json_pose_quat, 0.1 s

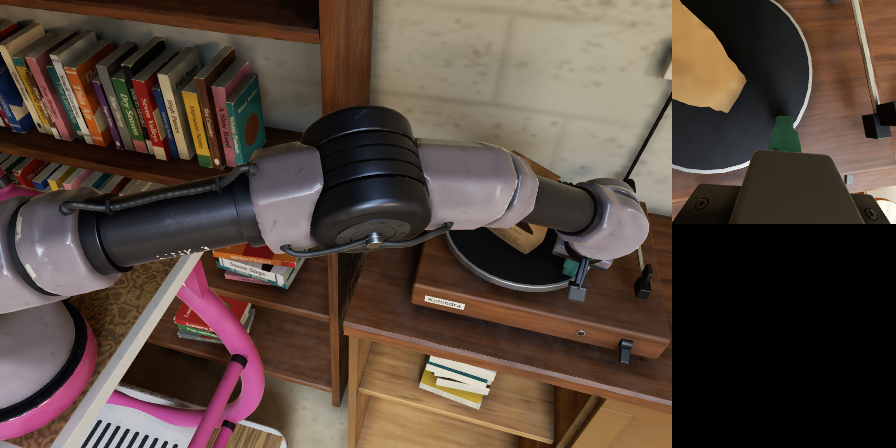R 917 375 15, 9 45 -89, 98 -21 -1, 0. Camera 706 -306 708, -21 68 -70, 96 29 -1
{"arm": {"position": [0.917, 0.375, 0.015], "rotation": [0.151, -0.757, -0.609, -0.182], "gripper": 0.000}}

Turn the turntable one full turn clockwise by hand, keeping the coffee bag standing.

{"arm": {"position": [0.900, 0.364, 0.010], "rotation": [0.142, -0.775, -0.587, -0.187]}}
